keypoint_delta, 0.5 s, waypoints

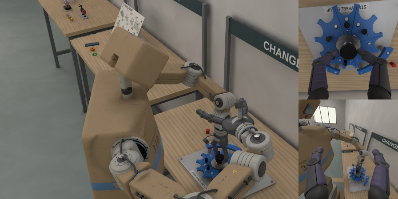R 178 728 1042, -29 7 95, 96 -2 29, 126, tips 0 -74 146, 0 74 147. L 237 1259 1395, 0 100 0, -40 0 91, 46, tips 0 32 146, 0 -31 146. Base. Camera 1365, -4 55 84, 100 7 0

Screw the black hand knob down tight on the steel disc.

R500500500500500500500499500 L499500500469499444532500556t500496500i500504500 B500500500
